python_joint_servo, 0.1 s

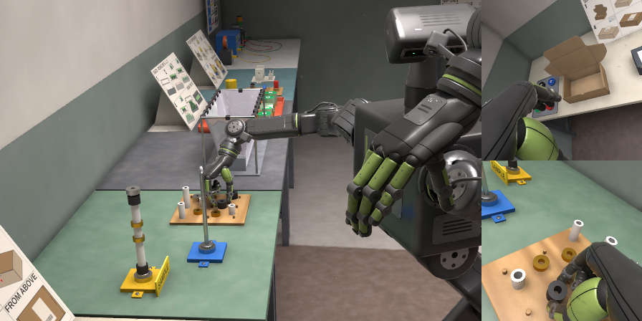R joints 136 111 -138 75 117 -68 -42, 311 -569 29, -7 38 -92, 98 17 -1, 14, tips 15 27 124, 15 67 126, 6 44 74, -10 40 66, -21 39 60. L joints 26 116 13 93 115 -90 9, 326 460 457, 0 0 -100, -100 0 0, 96, tips 15 12 123, 21 -106 124, 4 -106 125, -13 -107 122, -28 -104 102. Torso joints 355. Base. Camera 657 1010 757, -24 -91 -35, -96 27 -5
right.servo_j([2.380, 1.946, -2.414, 1.318, 2.043, -1.186, -0.726])
right.gripper.move(0.014)
right.move_thumb(0.015, 0.027, 0.124)
right.move_index(0.015, 0.067, 0.126)
right.move_middle(0.006, 0.044, 0.074)
right.move_ring(-0.010, 0.040, 0.066)
right.move_little(-0.021, 0.039, 0.060)
left.servo_j([0.457, 2.022, 0.236, 1.626, 2.015, -1.572, 0.152])
left.gripper.move(0.096)
left.move_thumb(0.015, 0.012, 0.123)
left.move_index(0.021, -0.106, 0.124)
left.move_middle(0.004, -0.106, 0.125)
left.move_ring(-0.013, -0.107, 0.122)
left.move_little(-0.028, -0.104, 0.102)
torso.move(0.355)
base.move(0.000, 0.000, 0.000)

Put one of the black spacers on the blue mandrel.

right.gripper.move(0.000)
right.move_thumb(0.016, 0.035, 0.122)
right.move_index(0.016, 0.059, 0.123)
right.move_middle(0.006, 0.044, 0.072)
right.move_ring(-0.010, 0.040, 0.064)
right.move_little(-0.021, 0.039, 0.058)
